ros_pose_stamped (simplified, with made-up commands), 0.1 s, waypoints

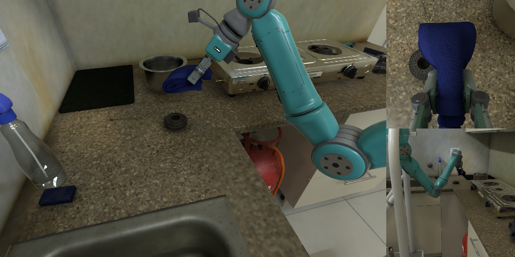R 816 445 1005, 27 52 -81, 88 -47 -1, 24. Camera 288 578 1265, 74 -17 -64, -24 -97 -1
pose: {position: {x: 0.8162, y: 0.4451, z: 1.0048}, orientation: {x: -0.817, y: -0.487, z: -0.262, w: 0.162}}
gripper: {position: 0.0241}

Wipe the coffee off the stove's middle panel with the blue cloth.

pose: {position: {x: 0.8387, y: 0.3702, z: 1.0059}, orientation: {x: -0.850, y: -0.429, z: -0.274, w: 0.136}}
gripper: {position: 0.0155}
